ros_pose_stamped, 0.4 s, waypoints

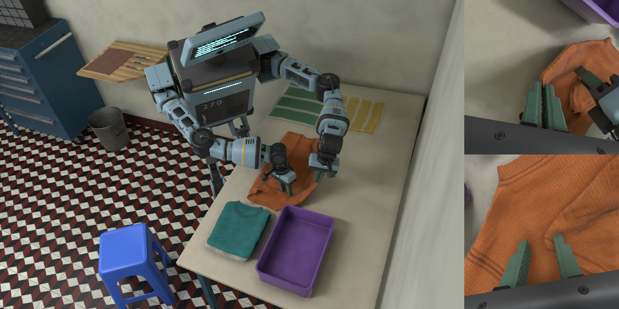R 551 121 806, 16 6 -99, -92 -36 -17, 32. L 619 229 906, -10 -19 -98, -46 -86 22, 4. Base. Camera 1538 -259 2118, -70 12 -70, 30 94 -13
right_pose: {position: {x: 0.5508, y: 0.1211, z: 0.8063}, orientation: {x: -0.824, y: 0.561, z: -0.048, w: 0.071}}
right_gripper: {position: 0.0318}
left_pose: {position: {x: 0.6190, y: 0.2288, z: 0.9064}, orientation: {x: 0.965, y: -0.241, z: -0.028, w: 0.105}}
left_gripper: {position: 0.0040}
base: {forward: 0.0000, left: 0.0000, turn_left: 0.000}

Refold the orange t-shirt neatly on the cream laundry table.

right_pose: {position: {x: 0.5508, y: 0.1211, z: 0.8363}, orientation: {x: -0.823, y: 0.561, z: -0.052, w: 0.075}}
left_pose: {position: {x: 0.6191, y: 0.2286, z: 0.9069}, orientation: {x: 0.965, y: -0.241, z: -0.028, w: 0.105}}
left_gripper: {position: 0.0063}
